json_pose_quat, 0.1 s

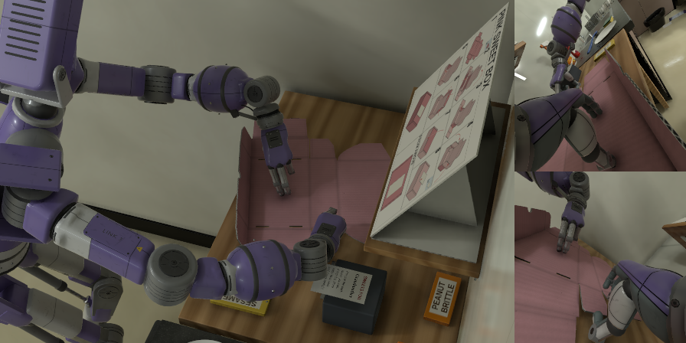R 671 -157 856, 18 32 -93, 45 81 37, 29, tips 15 16 107, 16 78 107, 6 43 74, -10 40 66. L 595 49 857, 22 -3 -98, 1 100 -3, 76, tips 13 0 124, 22 -91 125, 6 -91 125, -10 -41 59. Base. Camera 418 -1265 2304, 6 68 -73, 99 -13 -4
{"right": {"position": [0.671, -0.157, 0.856], "rotation": [0.048, 0.247, 0.950, 0.183], "gripper": 0.029, "thumb": [0.015, 0.016, 0.107], "index": [0.016, 0.078, 0.107], "middle": [0.006, 0.043, 0.074], "ring": [-0.010, 0.040, 0.066]}, "left": {"position": [0.595, 0.049, 0.857], "rotation": [0.109, 0.002, 0.994, -0.014], "gripper": 0.076, "thumb": [0.013, 0.000, 0.124], "index": [0.022, -0.091, 0.125], "middle": [0.006, -0.091, 0.125], "ring": [-0.010, -0.041, 0.059]}, "base": [0.000, 0.000, 0.000]}

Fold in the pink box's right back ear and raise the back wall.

{"right": {"position": [0.673, -0.145, 0.870], "rotation": [0.059, 0.228, 0.942, 0.239], "gripper": 0.026, "thumb": [0.018, 0.019, 0.106], "middle": [0.006, 0.044, 0.073]}, "left": {"position": [0.595, 0.052, 0.838], "rotation": [0.103, 0.002, 0.995, -0.005], "gripper": 0.074, "thumb": [0.015, -0.003, 0.125], "index": [0.024, -0.092, 0.126], "middle": [0.006, -0.092, 0.126], "ring": [-0.010, -0.041, 0.062]}}
